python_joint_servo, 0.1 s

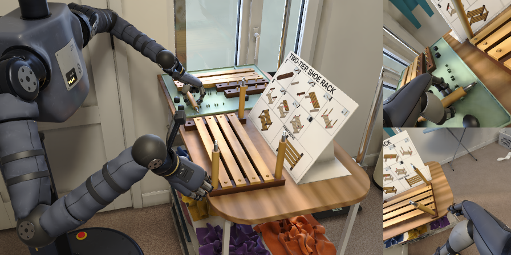R joints 18 34 -1 115 63 -93 59, 481 -202 164, -19 73 -65, 89 -15 -43, 96, tips 15 -12 123, 21 106 124, 4 106 125, -13 107 122, -28 104 102. L joints -20 74 -9 119 25 -55 70, 419 425 20, 1 0 -100, -93 -37 0, 30, tips 15 -25 124, 24 -69 125, 6 -70 125, -10 -40 66, -22 -39 59. Torso joints 767. Base. Camera 587 -968 806, -10 83 -55, 99 12 -1
right.servo_j([0.308, 0.597, -0.026, 2.014, 1.098, -1.621, 1.037])
right.gripper.move(0.096)
right.move_thumb(0.015, -0.012, 0.123)
right.move_index(0.021, 0.106, 0.124)
right.move_middle(0.004, 0.106, 0.125)
right.move_ring(-0.013, 0.107, 0.122)
right.move_little(-0.028, 0.104, 0.102)
left.servo_j([-0.352, 1.295, -0.150, 2.081, 0.441, -0.952, 1.223])
left.gripper.move(0.030)
left.move_thumb(0.015, -0.025, 0.124)
left.move_index(0.024, -0.069, 0.125)
left.move_middle(0.006, -0.070, 0.125)
left.move_ring(-0.010, -0.040, 0.066)
left.move_little(-0.022, -0.039, 0.059)
torso.move(0.767)
base.move(0.000, 0.000, 0.000)

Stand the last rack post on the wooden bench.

left.gripper.move(0.023)
left.move_thumb(0.015, -0.028, 0.125)
left.move_index(0.024, -0.064, 0.125)
left.move_middle(0.006, -0.066, 0.126)
left.move_ring(-0.010, -0.040, 0.065)
left.move_little(-0.021, -0.039, 0.059)
